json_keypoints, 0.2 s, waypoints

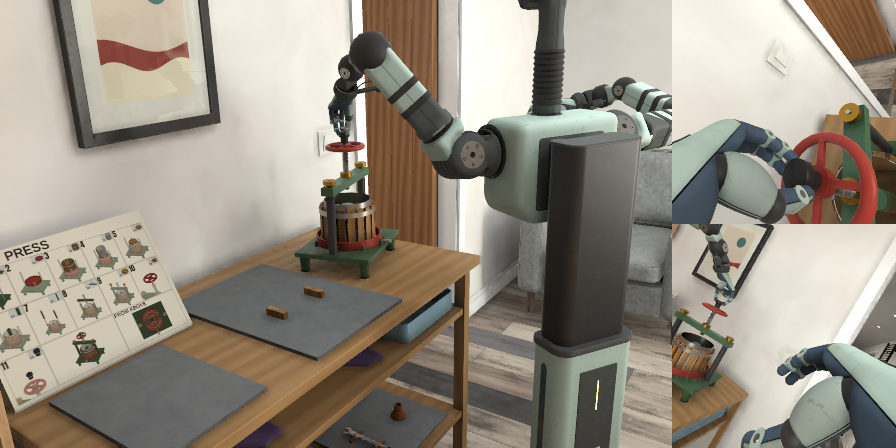R 427 -295 353, 6 66 -75, 59 58 56, 60, tips 13 3 105, 20 76 105, 5 76 105, -8 34 55. L 505 314 381, -1 1 -100, -100 -3 1, 23, tips 14 -21 104, 20 -58 105, 4 -56 105, -8 -34 50. Base. Camera -1069 942 643, 89 -34 -30, -37 -93 -5
{"right": {"points": [420.0, -375.0, 442.3, 403.5, -318.5, 330.3, 451.1, -272.1, 375.5], "thumb": [12.9, 2.9, 104.7], "index": [19.7, 75.7, 105.3], "middle": [5.0, 75.9, 105.2], "ring": [-8.4, 33.8, 55.5]}, "left": {"points": [506.1, 313.1, 501.0, 483.9, 313.5, 381.1, 527.0, 314.9, 380.8], "thumb": [14.2, -21.1, 104.2], "index": [19.7, -57.8, 105.2], "middle": [4.3, -56.0, 104.5], "ring": [-8.2, -33.8, 50.0]}, "base": [0.0, 0.0, 0.000]}

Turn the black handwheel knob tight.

{"right": {"points": [420.2, -375.6, 442.2, 403.4, -318.9, 330.3, 451.2, -272.9, 375.0], "thumb": [13.0, 2.8, 104.7], "index": [19.7, 75.9, 105.2], "middle": [4.9, 76.1, 105.2], "ring": [-8.4, 33.9, 54.8]}, "left": {"points": [507.2, 313.6, 499.3, 496.3, 325.7, 379.5, 515.6, 304.5, 379.1], "thumb": [12.0, -24.9, 103.3], "index": [18.8, -52.7, 104.2], "middle": [5.3, -53.5, 104.0], "ring": [-8.2, -34.3, 48.0]}}
